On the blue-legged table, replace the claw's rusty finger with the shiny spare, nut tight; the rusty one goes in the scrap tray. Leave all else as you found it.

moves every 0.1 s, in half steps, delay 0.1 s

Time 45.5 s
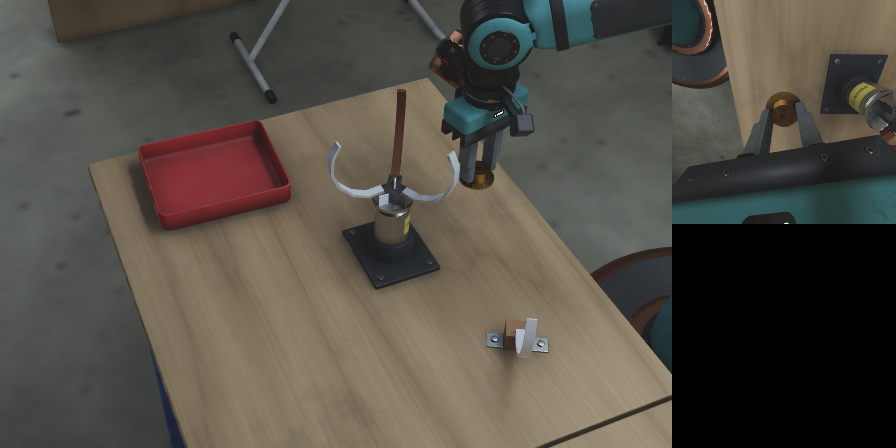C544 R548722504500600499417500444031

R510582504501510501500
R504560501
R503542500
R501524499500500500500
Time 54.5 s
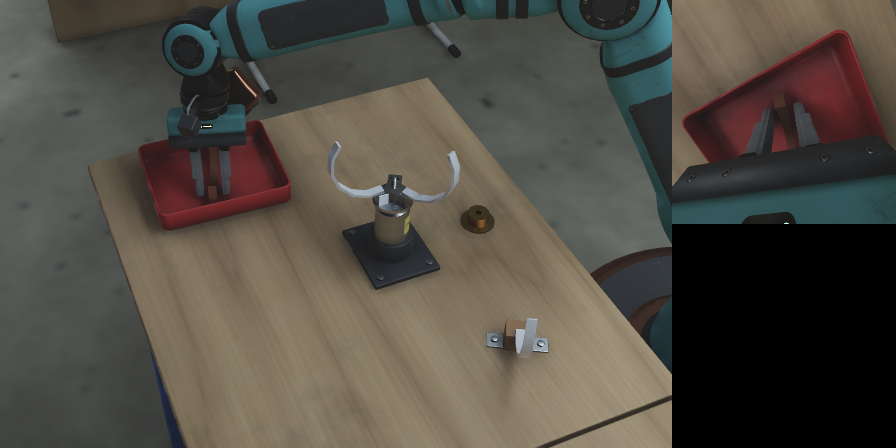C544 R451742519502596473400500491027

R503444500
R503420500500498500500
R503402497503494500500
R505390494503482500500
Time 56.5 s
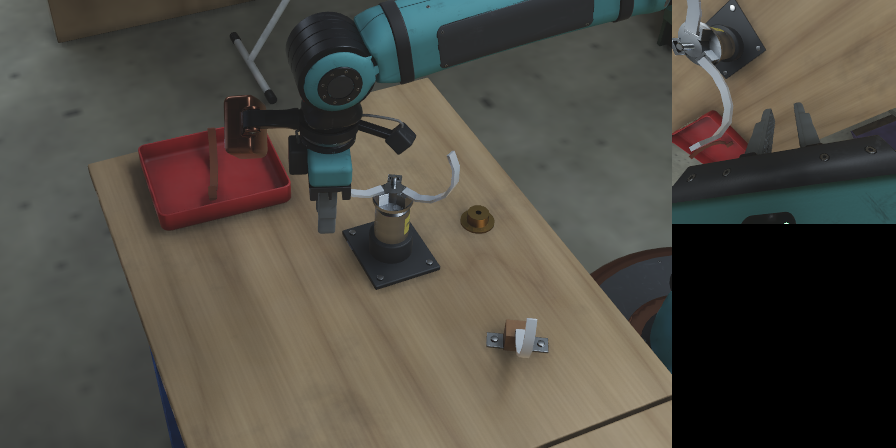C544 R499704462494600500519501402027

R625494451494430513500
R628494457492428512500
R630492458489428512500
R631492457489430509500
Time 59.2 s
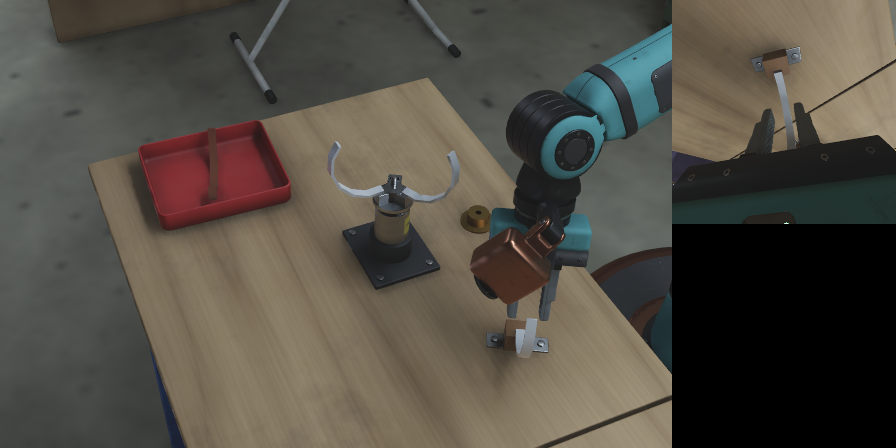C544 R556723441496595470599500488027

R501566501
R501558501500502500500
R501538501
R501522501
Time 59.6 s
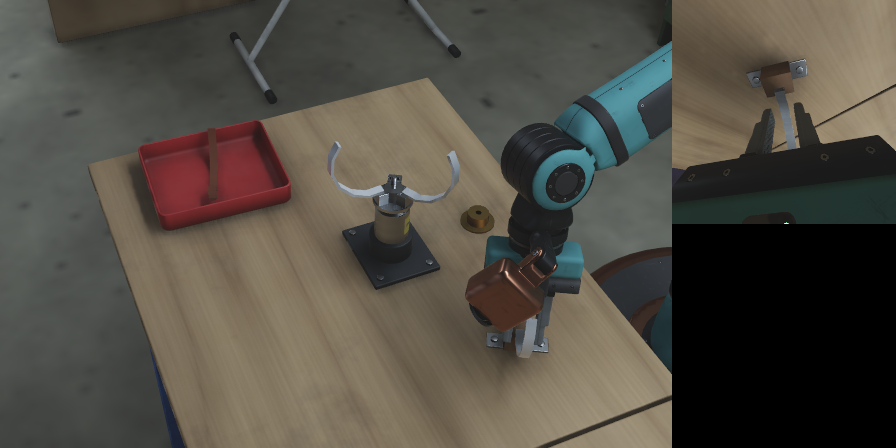C544 R556735441496595470599500488027

hold
R501502501
hold
R501498501500500500473
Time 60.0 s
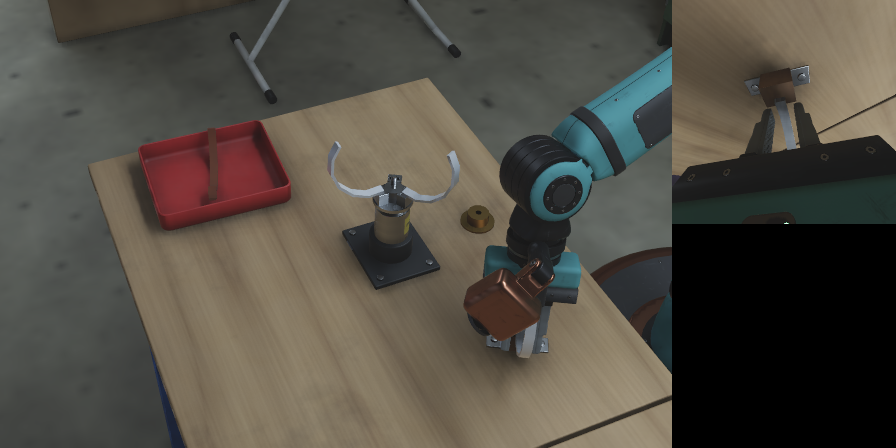C544 R556738441496595470599500487027

hold
hold
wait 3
R501494501
R501488499
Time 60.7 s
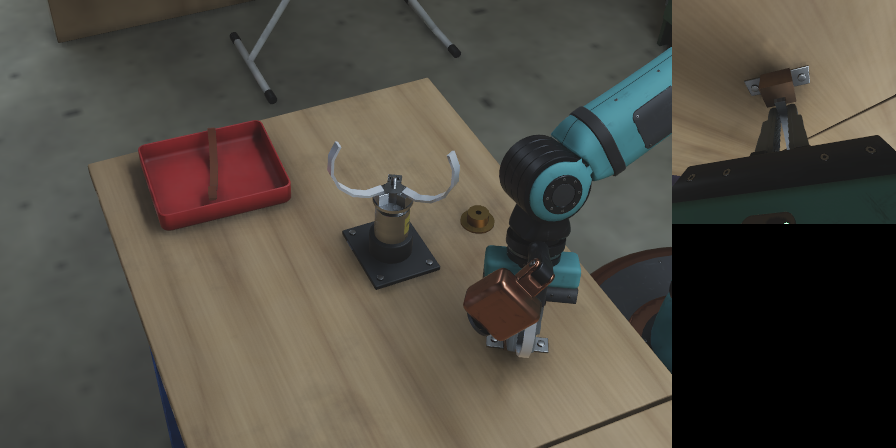C544 R556738441496595470599500487011

R501476499499502501500
R501464499499506501500
R500444497499520501500
R496426499499538499500
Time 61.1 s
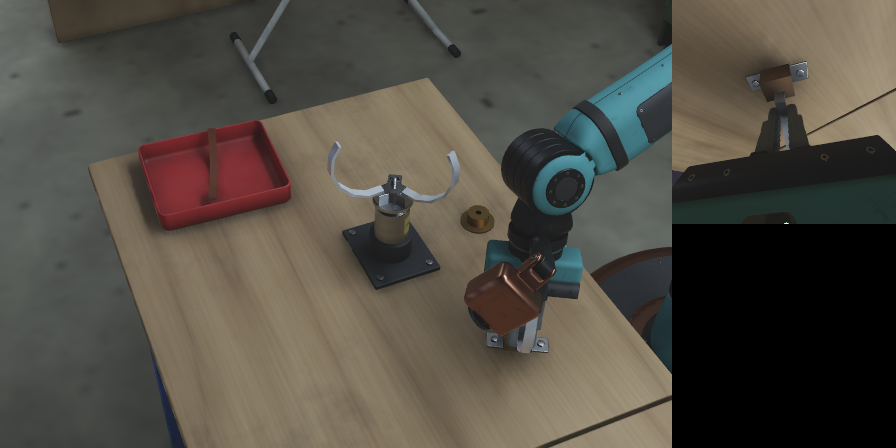C544 R556735441495595470599500486011

R485410505497560500500
R471406511499580501500
R451414521499594501500
R433426529499604501500
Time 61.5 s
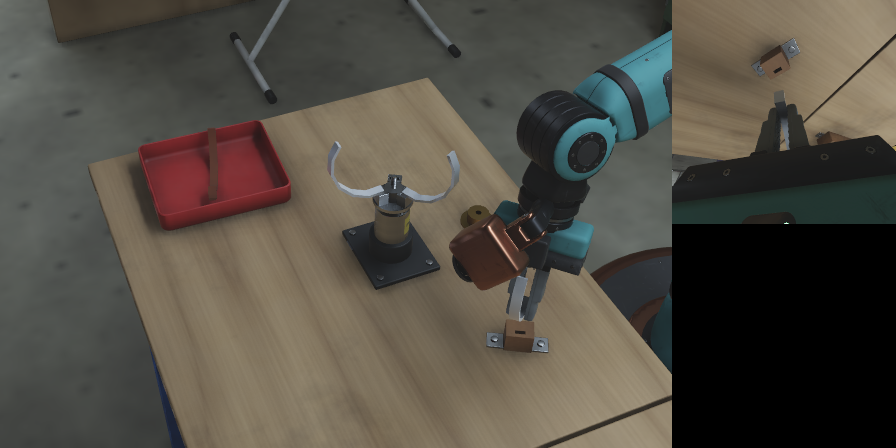C544 R553719442485595473588500452011

R410442540499610504500
R391456549500614506500
R383466561502618504500
R387470571502620504500
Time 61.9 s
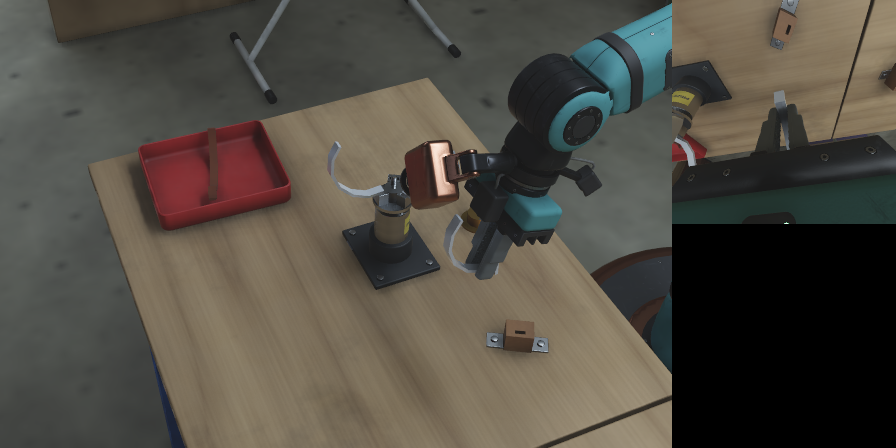C544 R537708448470595488536499407011

R410470588502620504500
R432472603504618504500
R459472620504618504500
R480472633506618503500
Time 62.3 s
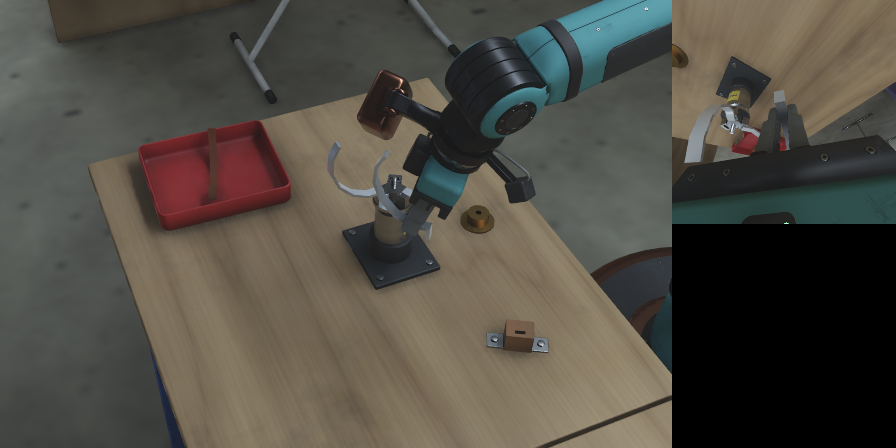C544 R518702466470594515451499413011

R497478638504618501500
R505488631506616500500
R508508607506604497500
R508522583506588497500
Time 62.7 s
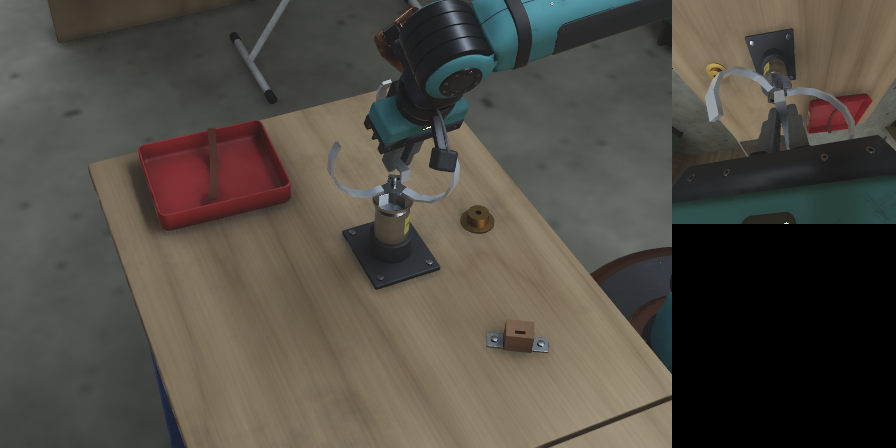C544 R517699488485594532407498462011

R508536553504566498500
R507542531501544499500
R505536512501524499500
R503526506
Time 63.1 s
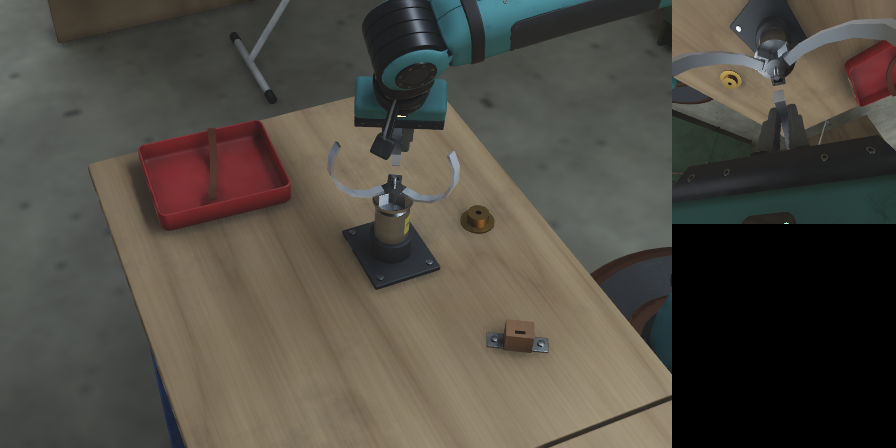C544 R518705500503593537401500510011

R501512501
hold
hold
hold
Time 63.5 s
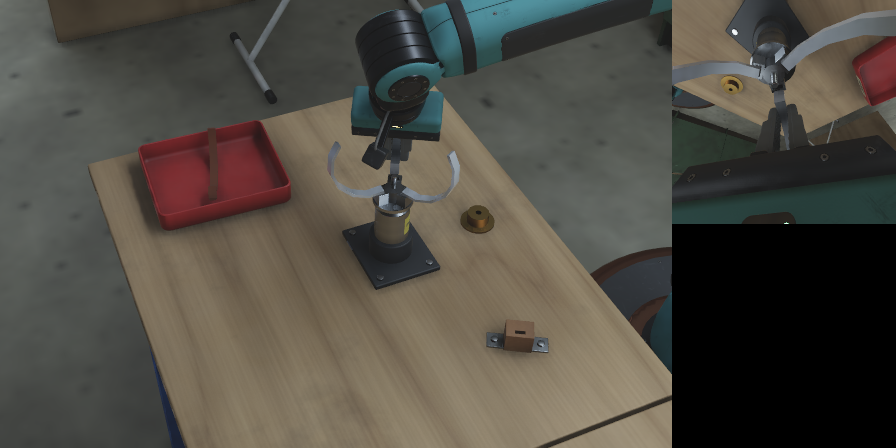C544 R518708501505593537401500513011

R503500500499500501500
R503504500496500502500
R503508500
R503510500
R501512499
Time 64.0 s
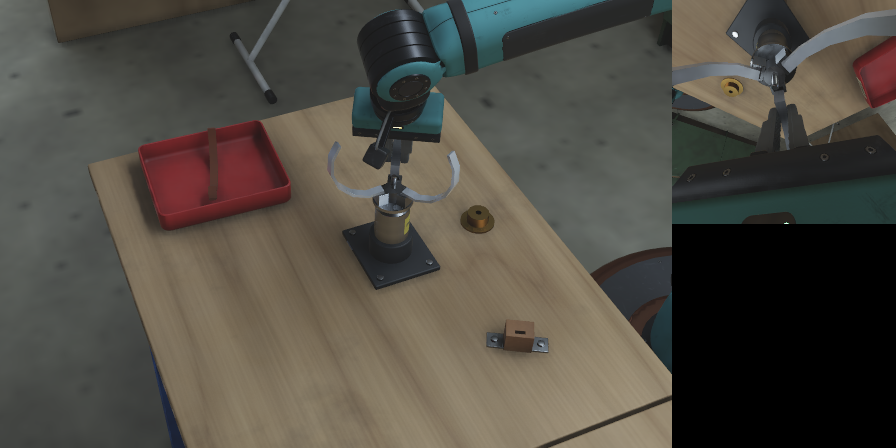C544 R518709501504593535401499513011

R501512499
R500510500
R501510501
R501510501
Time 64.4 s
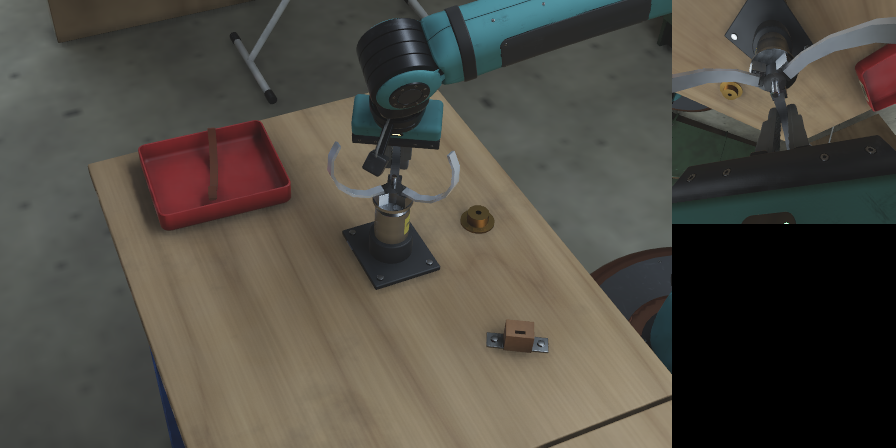C544 R518712500504593535401500512011

R503510500
R501506499
hold
hold
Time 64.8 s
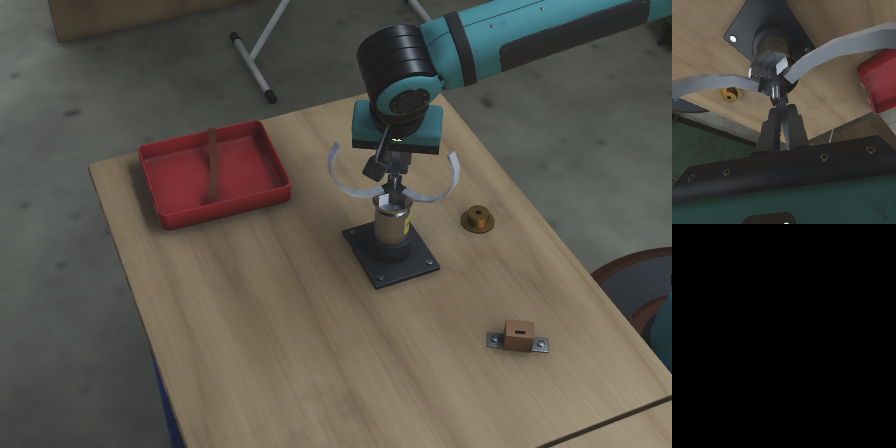C544 R518714500504593535401500513011

R501500501500500500516
hold
hold
hold
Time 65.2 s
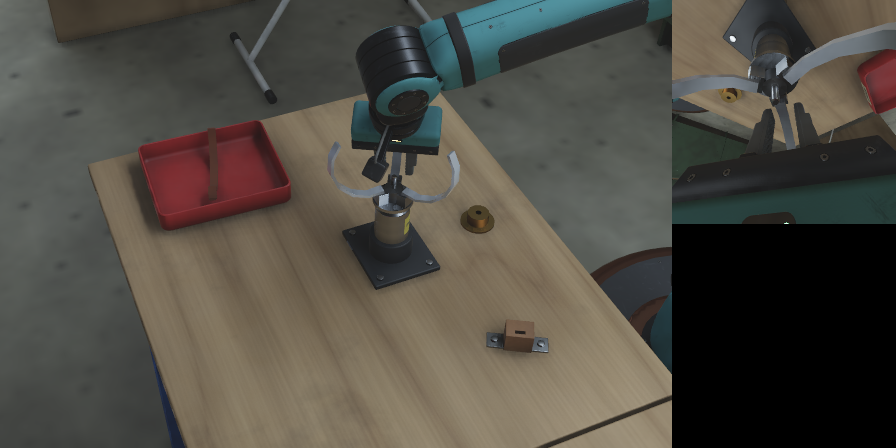C544 R518714501504593535401500513027

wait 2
R501492499
R501484499
R503470500497498500500
R507460501496494502500
R519456503493488502500
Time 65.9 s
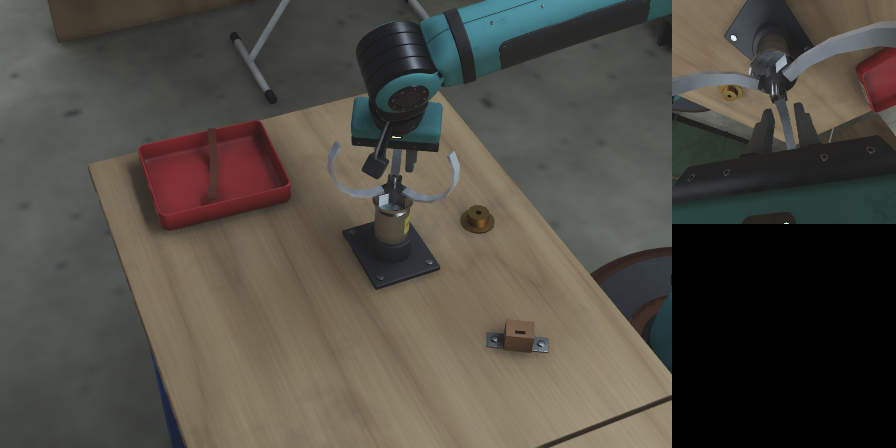C544 R518711500504594535401500512027

R531460504489480501500
R547478508484472499500
R563498511479466500517
R577530513477460498500
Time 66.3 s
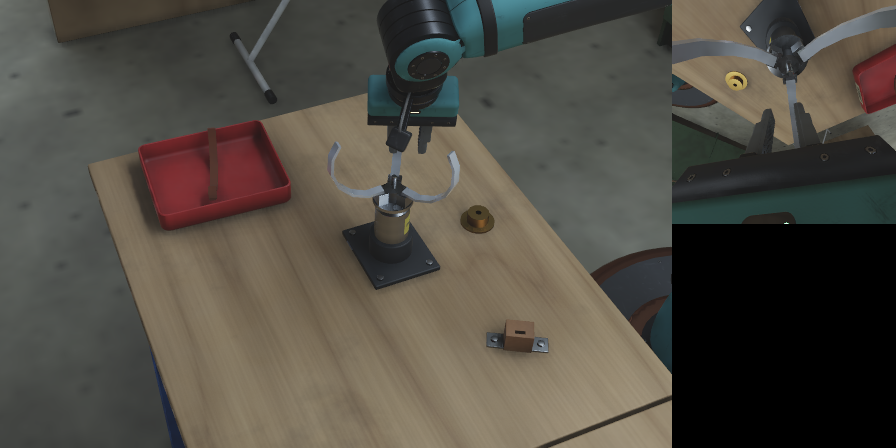C544 R524705501499596527400500497027

R586556513476458497500
R586574513476458494500
R578580512477460493500
R564574510480466493500
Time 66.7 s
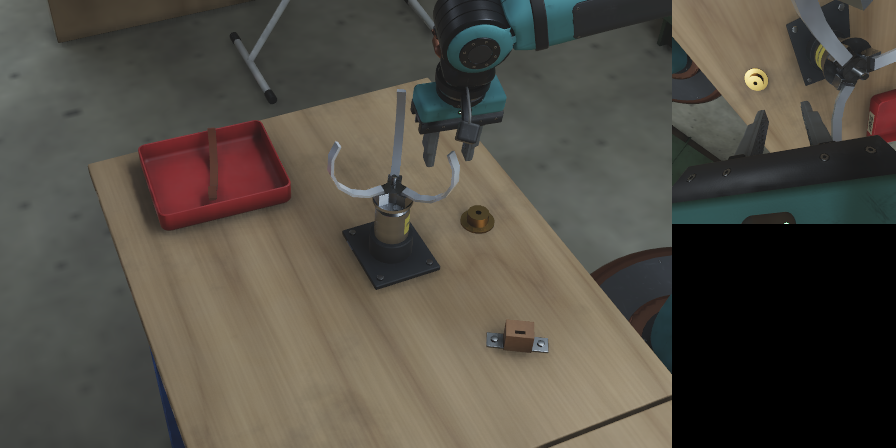C544 R538714504497599513403500474044

R551560509484472494500
R537542507490480496500
R524526503494488497500
R513512501
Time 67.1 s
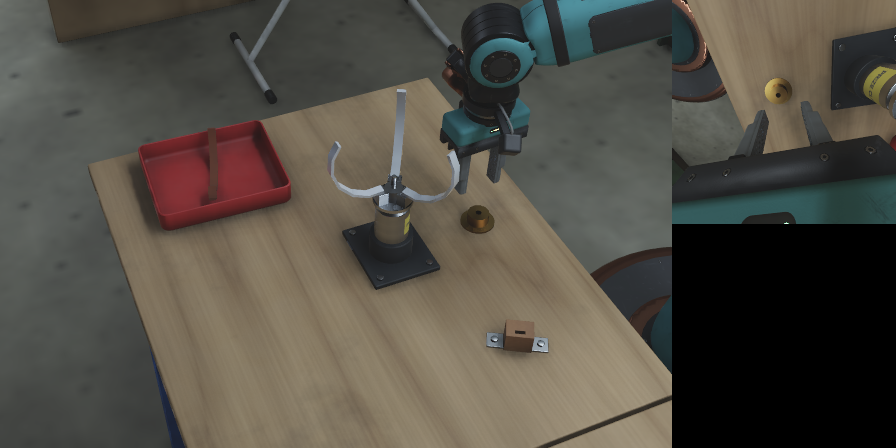C544 R548727505499600501411500455044

R506504500499498499500
hold
hold
hold
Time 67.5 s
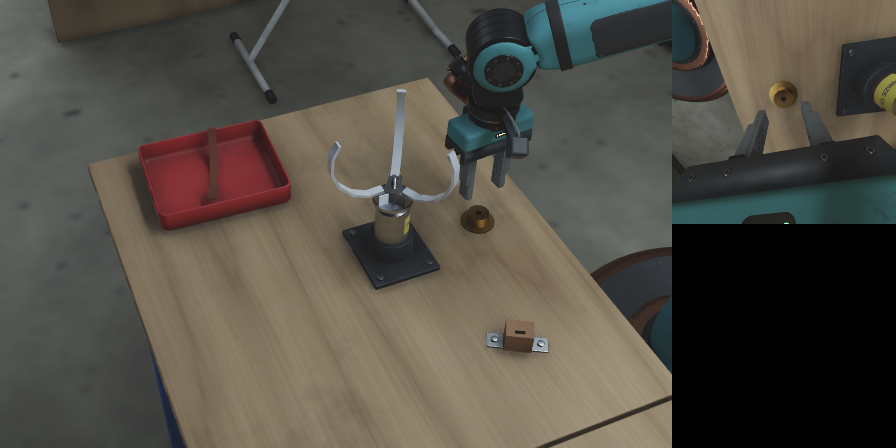C544 R550729505500600500412500453044

R501508501
R501520501
R503536500
R503546500
R503548500
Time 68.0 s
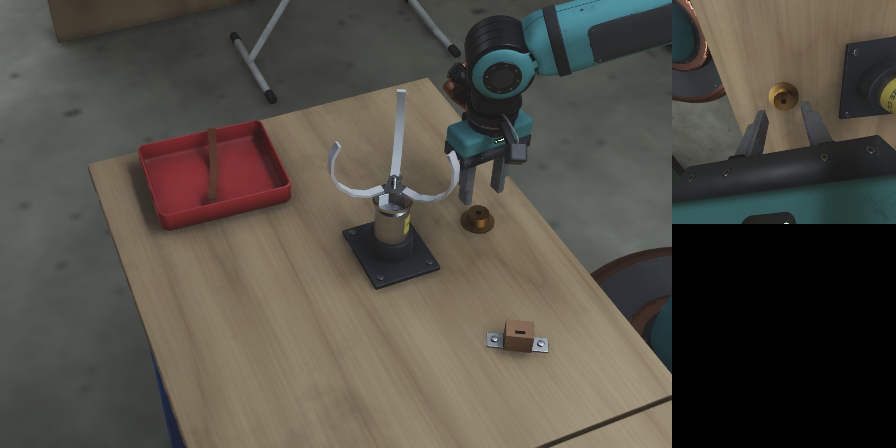C544 R550734505500600500412500453044

R501546501
R501532501
R501520501
R503508500
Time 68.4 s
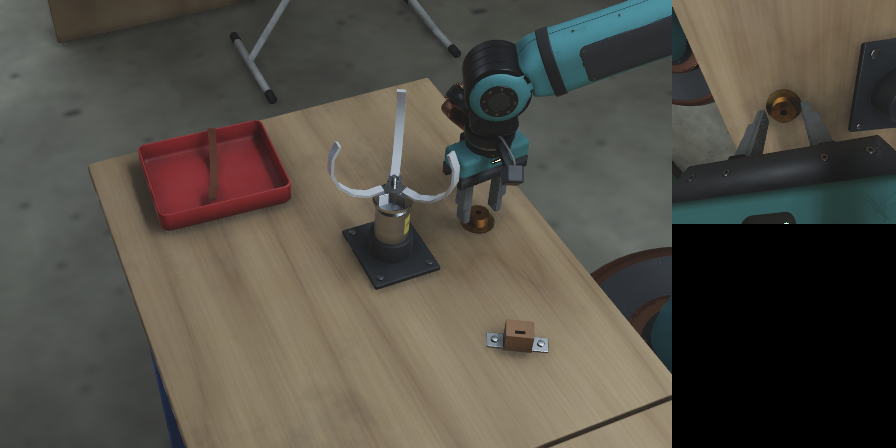C544 R550742505500600500412500453044

hold
hold
R500498500500500500460
R500498500500500500460
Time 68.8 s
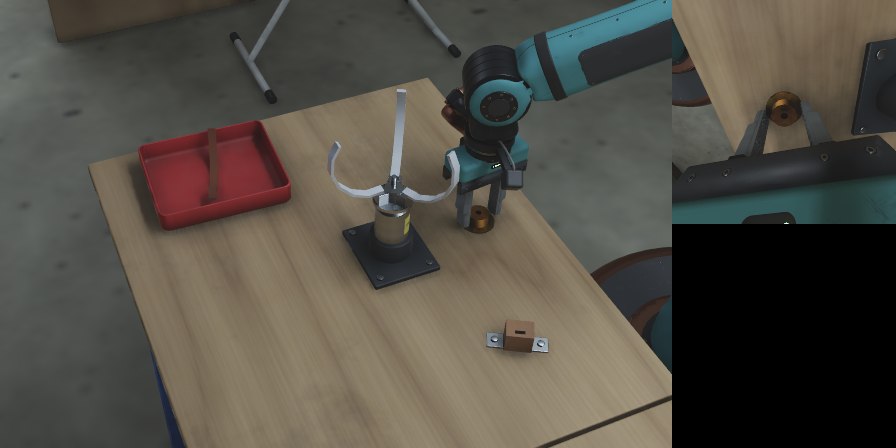C544 R550742505500600500412500453044

R500498500500500500469
R503498500
hold
hold
R500492500
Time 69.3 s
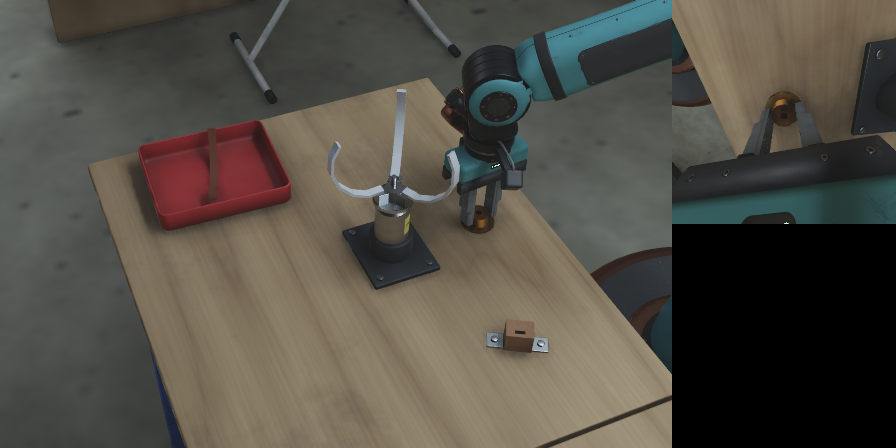C544 R550742505500600500412500453030

R500484500
R503466500
R503450500501498501500
R497428497501492501500
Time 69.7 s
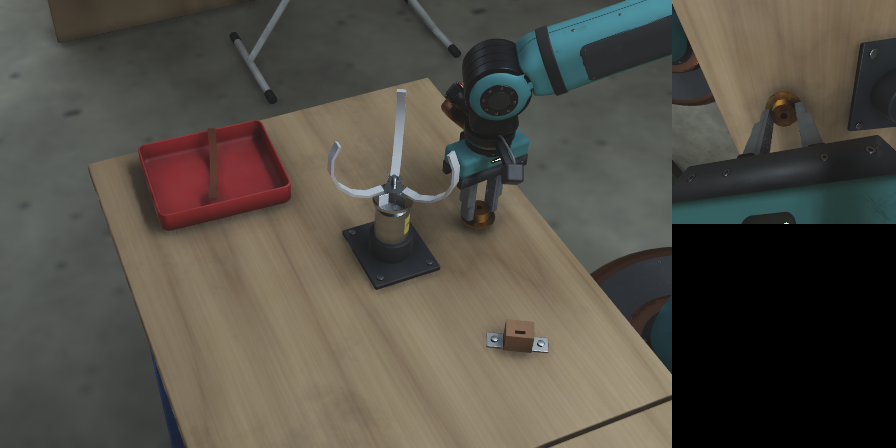C544 R550737505500600500412500453030

R491412495500480500500
R480398490499464499500
R470390486500446500500
R458390481500426500500
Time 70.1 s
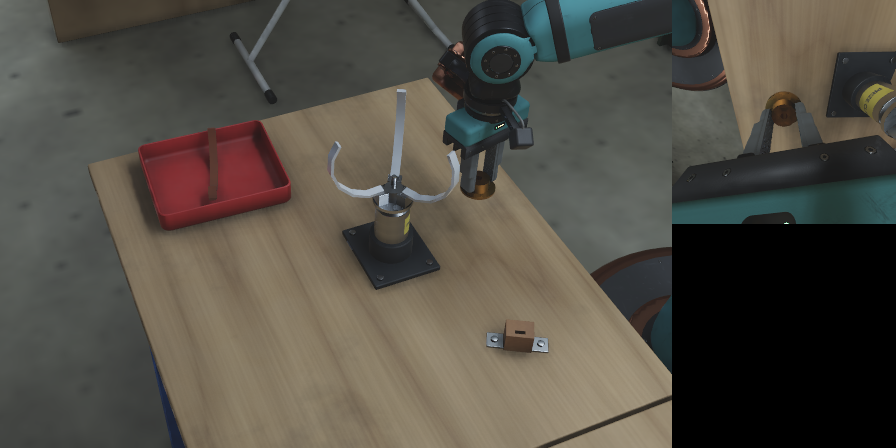C544 R547722504500600500421500439030

R451394477500410500500
R439408472499400499500
R430424467500396500500
R423448463499396501500
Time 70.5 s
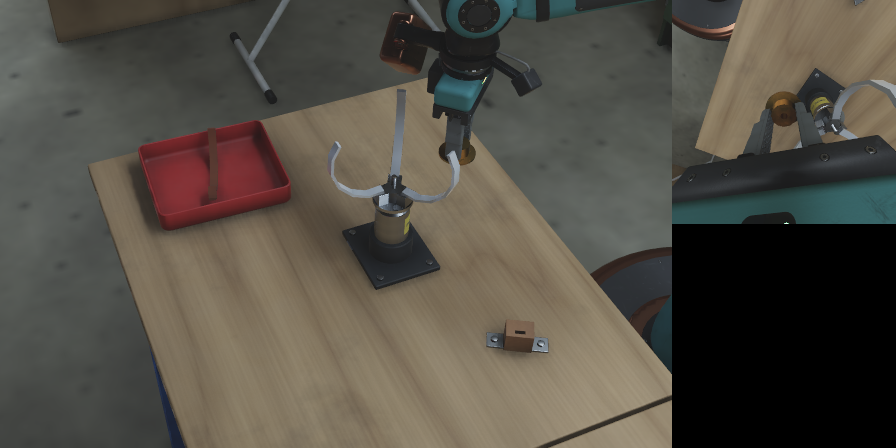C544 R535702499500600501477501403030

R423468463499400501500
R429494465497416500500
R438512471499432499500
R455524478499452501500
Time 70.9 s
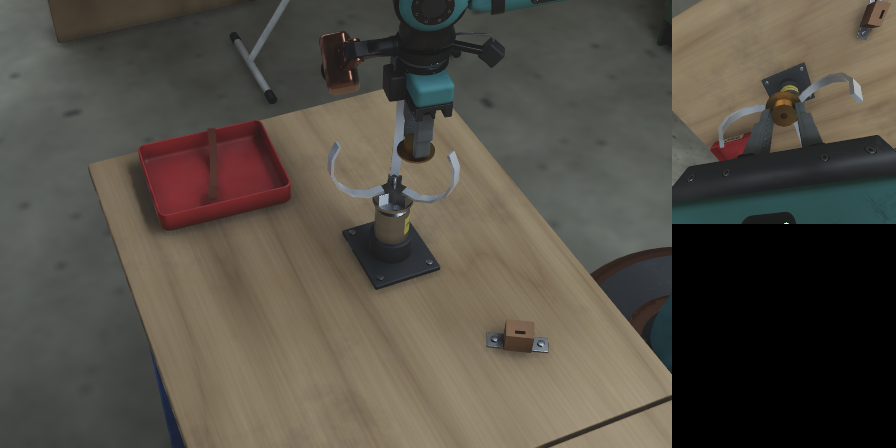C544 R521699492501600500534500406030

R471524484499468501500
R488520492
R497514497
hold
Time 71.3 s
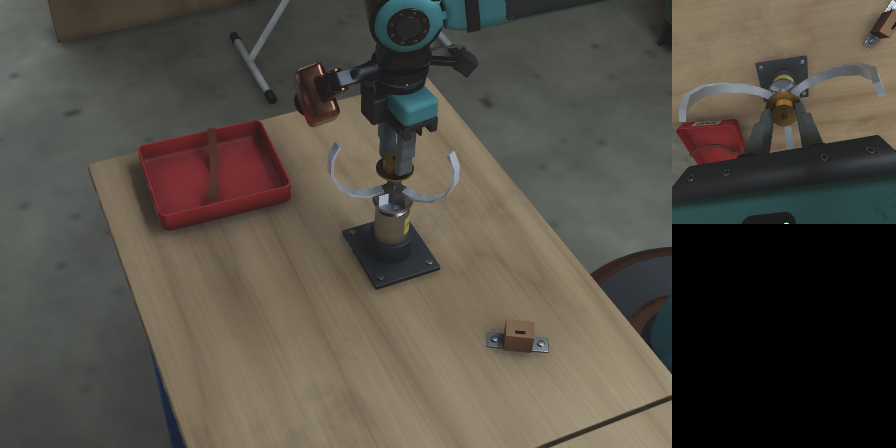C544 R517704490500600500547500412030

hold
R503498500
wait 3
R501500501
R501504501501498501500
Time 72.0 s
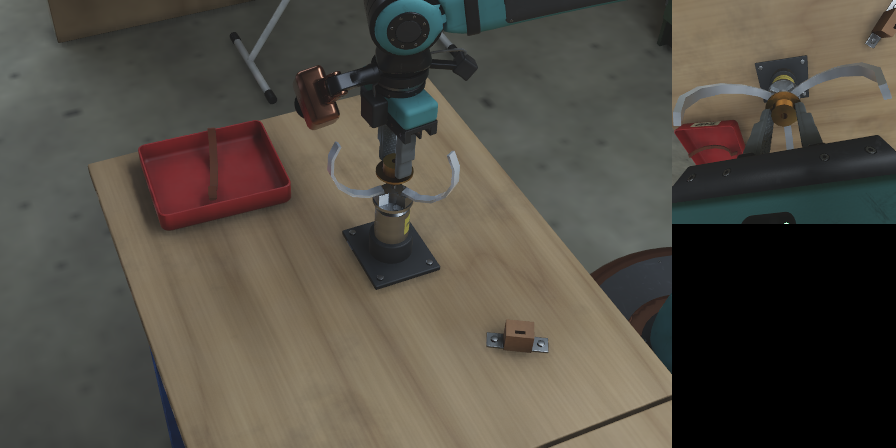C544 R517704490500600500546500411030

R501510501
R503510500
R503510500
R501510499
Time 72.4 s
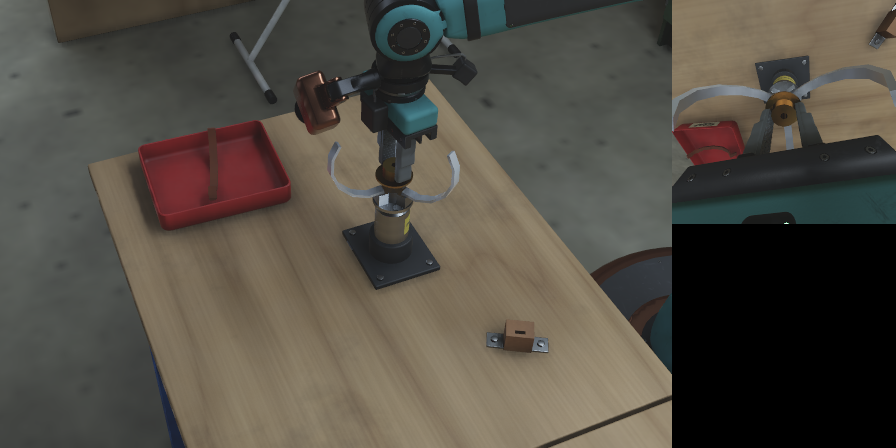C544 R517707490500600500547500412030

R501510499
R501510499
R501506501
hold
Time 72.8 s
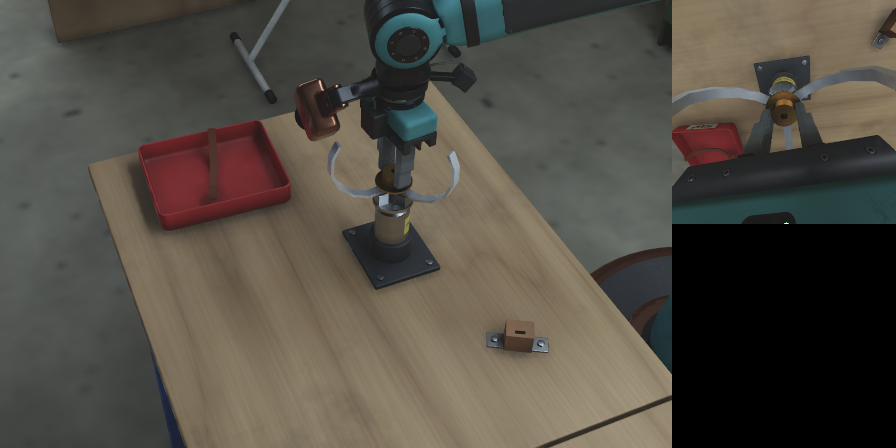C544 R517709490500600500547500412030

hold
R501500501500542500500
R501500501500584500500
R501500501500610500500
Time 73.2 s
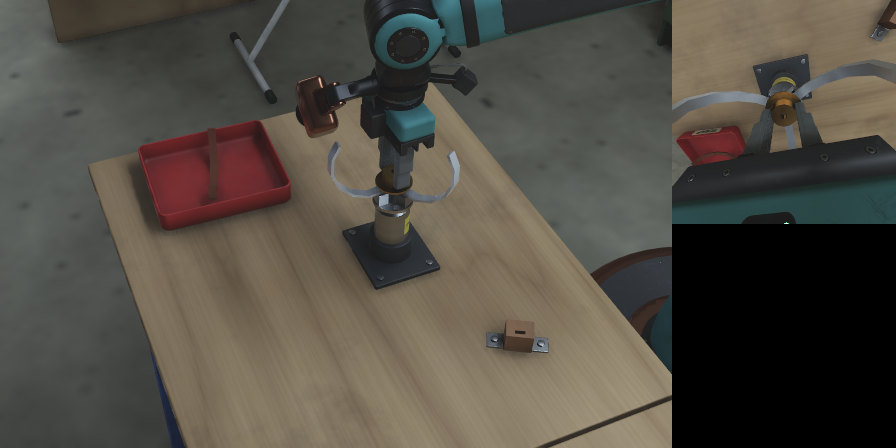C544 R517709490500600500533500406030

R501500501500614500500
R501500501500616500500
R501500501500616500500
R501500501500616500500
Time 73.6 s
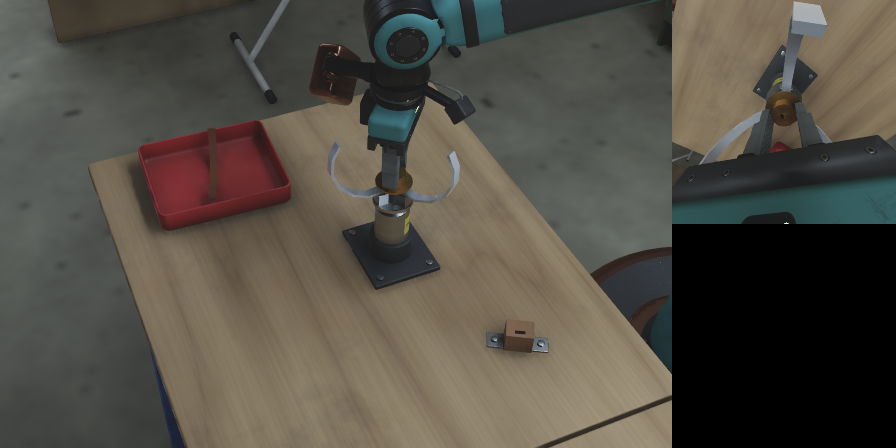C544 R517709490500600500452500412030

R501500501500608500500
R501500501500574500500
R501500501500528500510
R501500501500468500509
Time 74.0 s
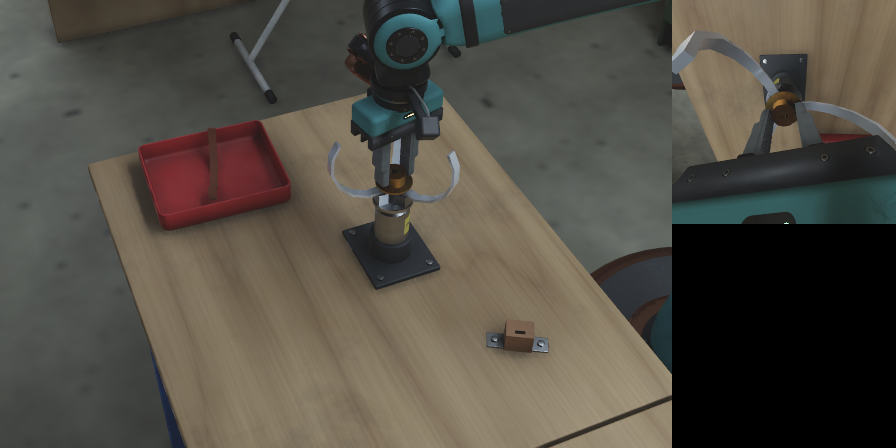C544 R517709490500600500416500446040

R503498500500420500500
R503498500500392500500
R501498499500386500500
R501498499499386501500
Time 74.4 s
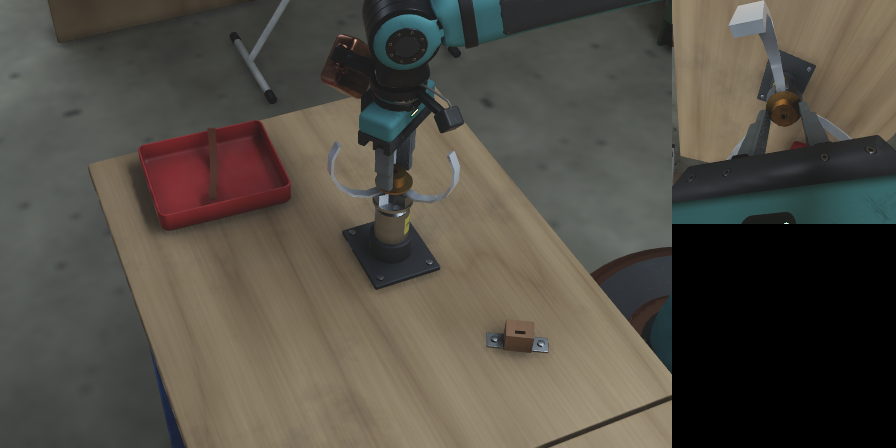C544 R517709490501600500462501408039

R503496500499386501500
R503496500499386501500
R501496501500394500500
R501498501500428500500
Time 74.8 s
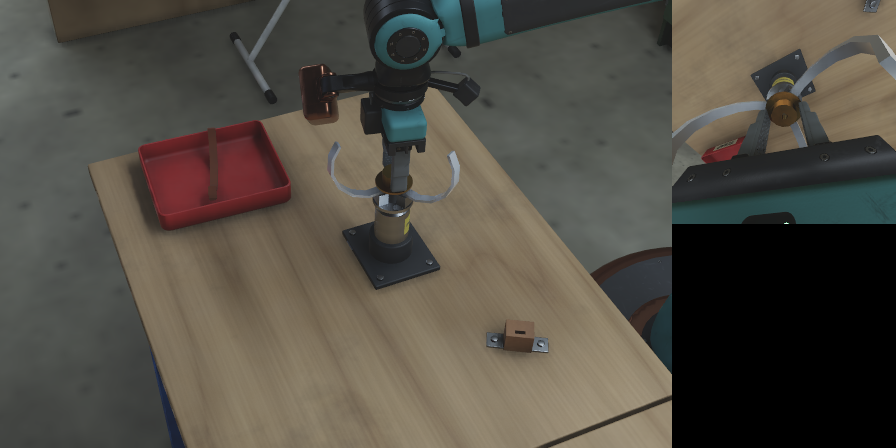C544 R517709490500600500534500406039

R501498501500474500461
R503498500500534500500
R501498501500582500500
R501498501500608500500
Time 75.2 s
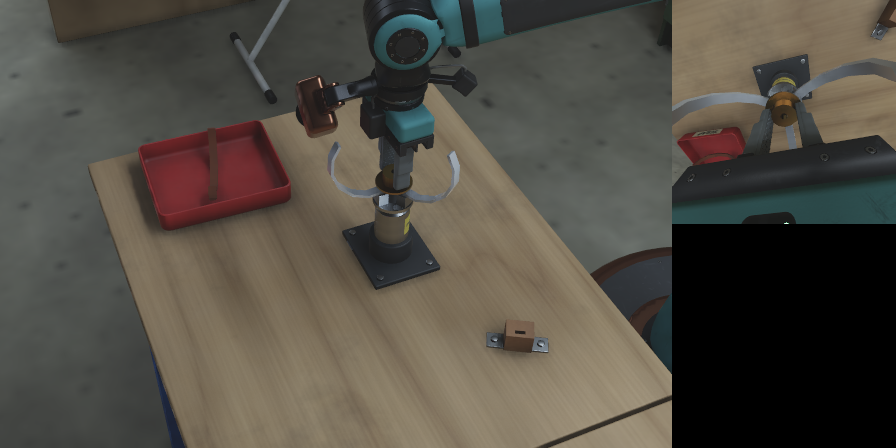C544 R517709490500600500533500406031

R501498501500614500500
R501498501500614500500
R501498501500614500500
R501498501501614501500
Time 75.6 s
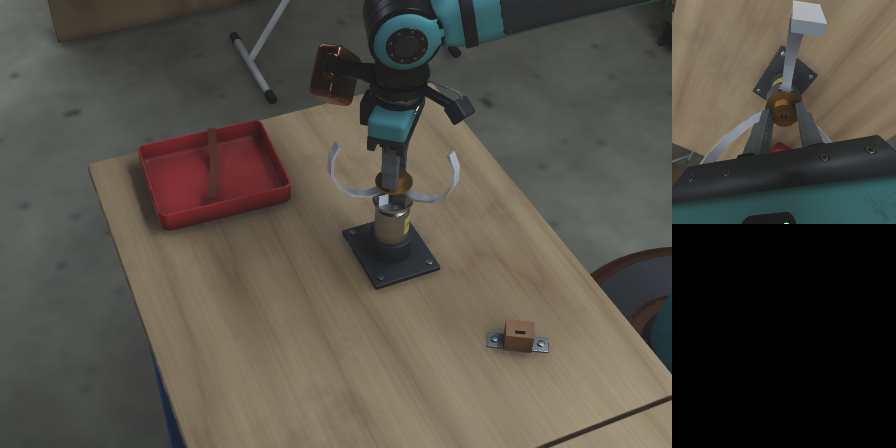C544 R517709490500600500461500408031

R501498501501608501500
R501498501500572500500
R501498501500526500510
R501498501500466500508
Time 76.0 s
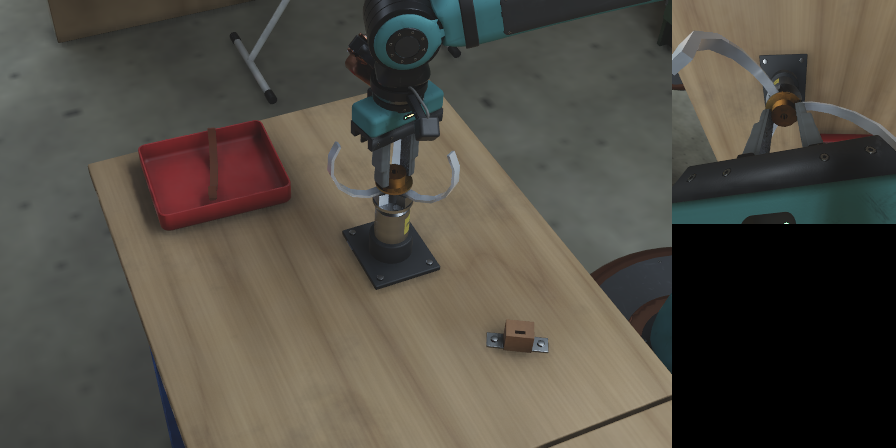C544 R517709490500600500416500446032

R501498501500420500500
R501498499500392500500
R501496499500386500500
R503496500499386501500
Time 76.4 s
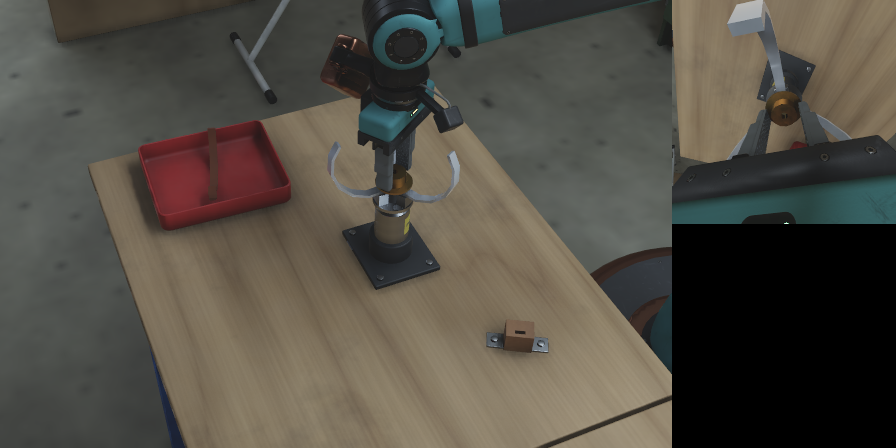C544 R517709490501600500461501408039

R503498500499386501500
R503498500499386501500
R503498500500392500500
R501498501500428500500
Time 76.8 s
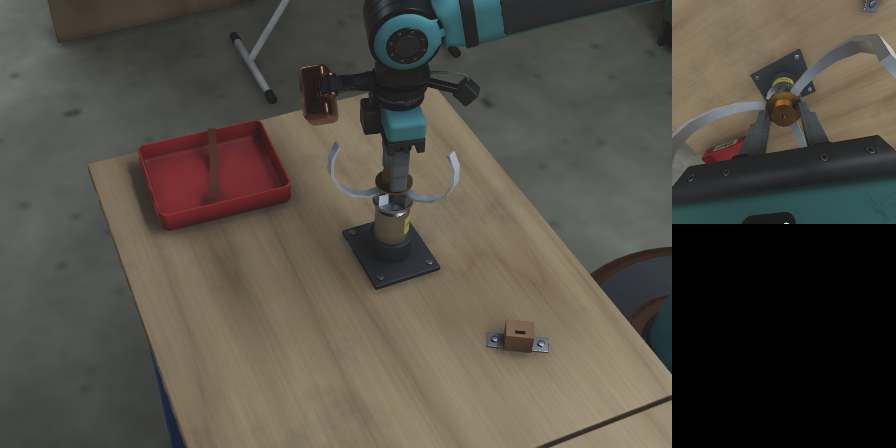C544 R517709490500600500534500406039

R501498501500474500461
R500498500500534500500
R503498500500580500500
R501498501501608501500
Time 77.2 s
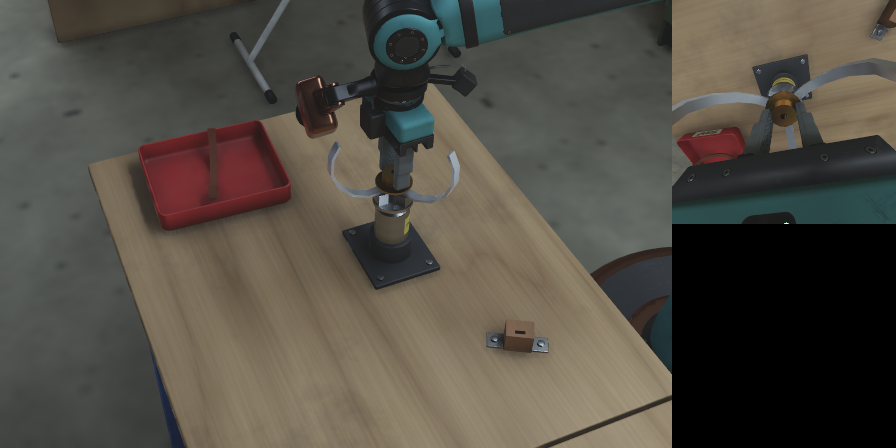C544 R517709490500600500525500403031

R501498501501616501500
R501498501500616500500
R501498501500614500500
R501498501501614501500
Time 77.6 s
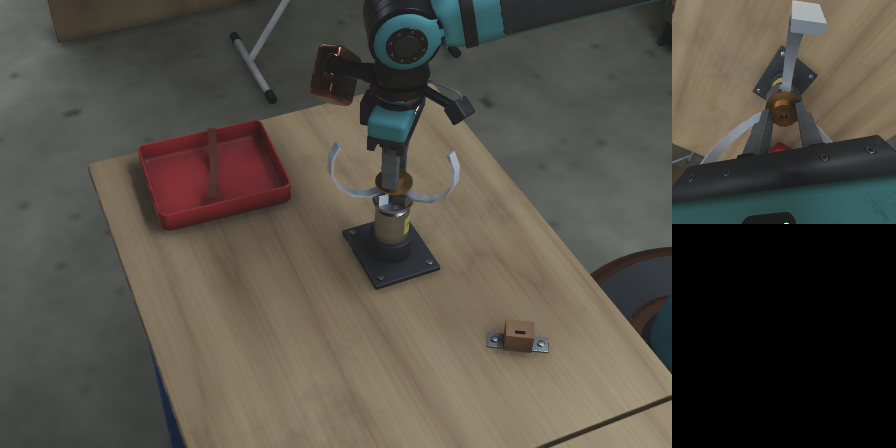C544 R517709490500600500460500408031

R501498501501606501500
R501498501500572500500
R501498501500526500510
R501498501500466500508
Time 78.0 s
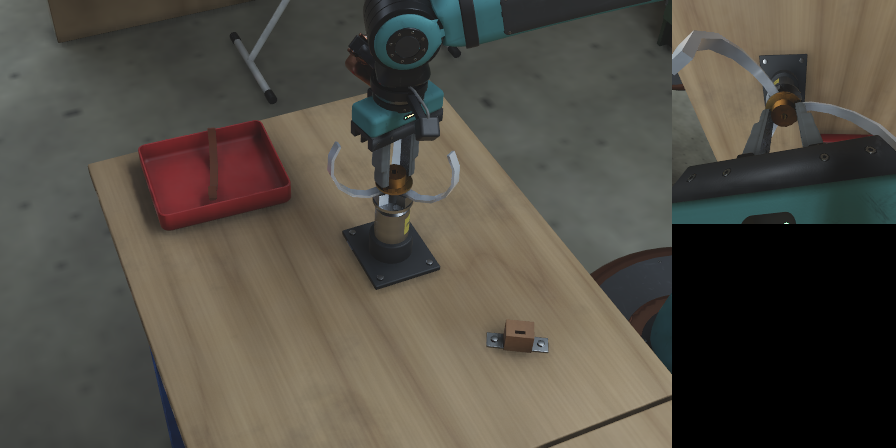C544 R517709490500600500416500446033

R503498500501420501500
R501496499501392501500
R501496499500386500500
R503498500500386500500
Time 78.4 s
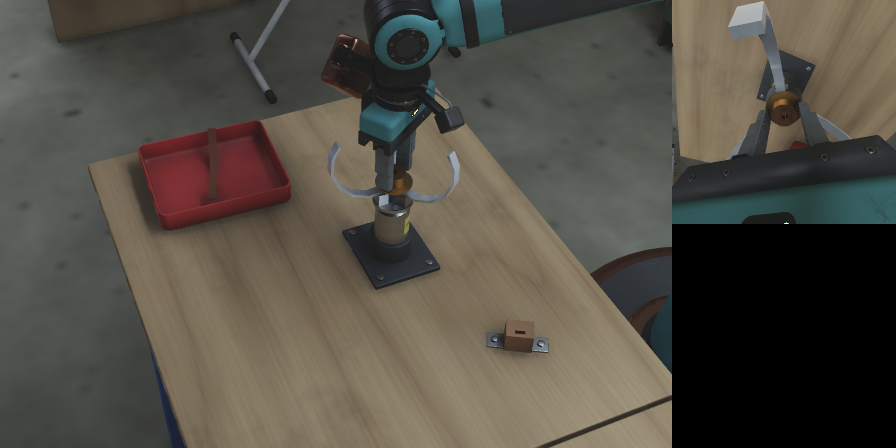C544 R517709490500600500462500408039

R503498500500386500500
R503498500500386500500
R501498501500392500500
R501498501500428500500
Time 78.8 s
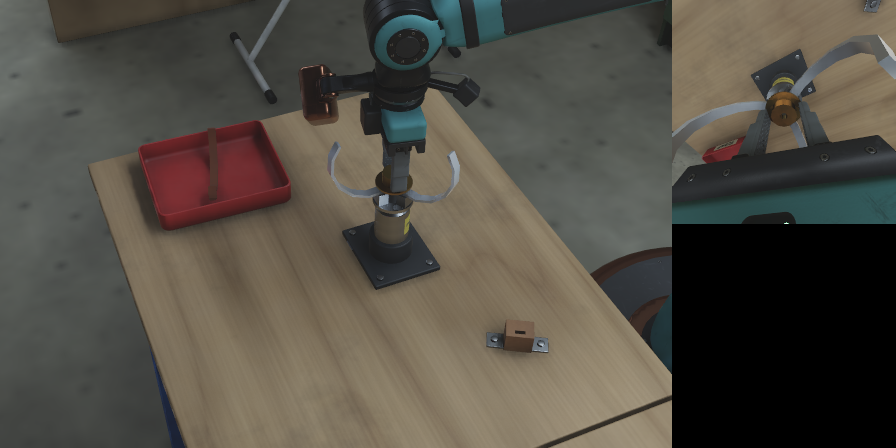C544 R517709490500600501534501406039

R501498501499474501461
R503498500499534501500
R501498501500582500500
R501498501500608500500
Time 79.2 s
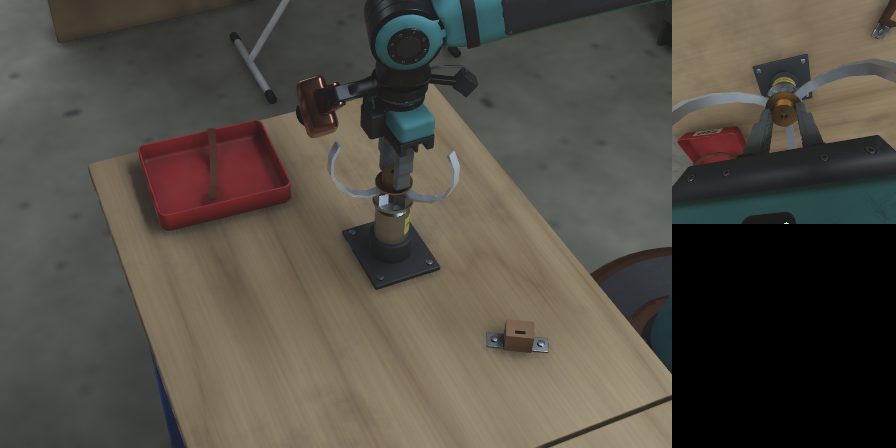C544 R517709490500600500533500406031

R501498501500614500500
R501498501500614500500
R501498501499614501500
R501498501499614501500
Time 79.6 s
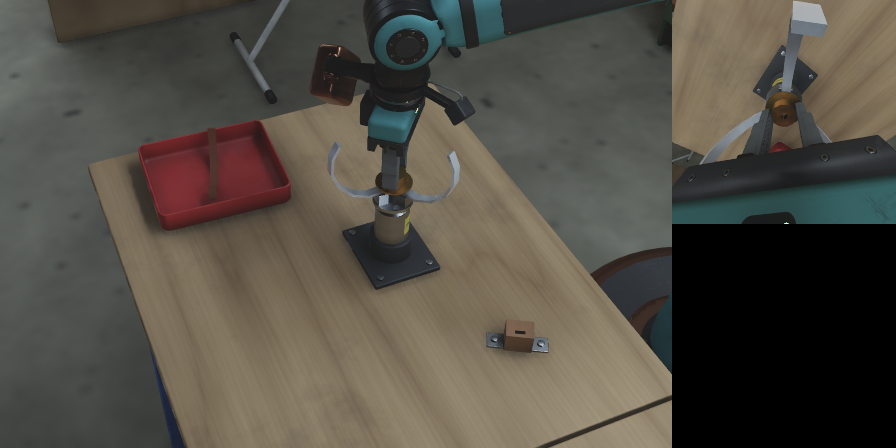C544 R517709490500600500461500408031

R501498501500608500500
R501498501500574500500
hold
hold
